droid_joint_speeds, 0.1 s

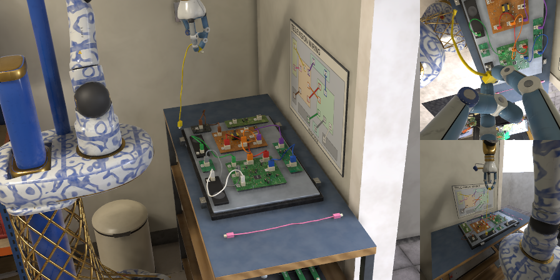R joints 82 -24 67 96 19 88 30, 411 36 418, 8 -7 -99, 69 -71 11, 22, tips 0 30 107, 14 3 150, -13 2 150. Torso joints 590. Base. Camera 107 -1699 1053, 16 86 -49, 97 -22 -6

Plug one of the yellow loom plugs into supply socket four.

[0.64, -0.27, 0.81, -0.48, 0.60, 0.46, 1.05, 0.95, 0.000, 0.000, 0.000, 0.000, 0.000, 0.000, 0.000, 0.000, 0.000, 0.003, 0.000, 0.000, 0.00]
